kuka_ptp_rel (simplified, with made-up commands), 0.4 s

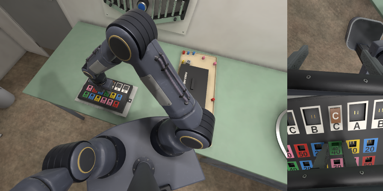R joints -47 62 -9 91 -11 41 84, 399 108 69, 0 0 -100, -55 -83 0, 27. L joints -7 -31 -32 106 -34 92 -20, 171 461 356, 0 0 -100, 10 -99 0, 110. Torso joints 574. Base. Head -15 66. Camera 29 -13 744, 39 -11 -91, -26 -97 0

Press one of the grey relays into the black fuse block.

R: PTP_REL {A1 -0.61, A2 -3.55, A3 0.03, A4 0.24, A5 0.28, A6 3.38, A7 -0.42}
R: GRIP(40.7)
